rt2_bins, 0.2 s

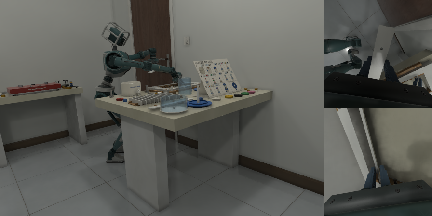R 688 5 768, 55 44 -71, -56 -44 -71, 13. L 400 201 912, 1 0 -100, 99 -14 1, 35. Base. Camera 447 -2347 1055, 1 97 -22, 100 -2 -6

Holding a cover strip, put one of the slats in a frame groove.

0 128 128 128 128 128 128 225 128 128 128 128 128 128 255 128 128 128
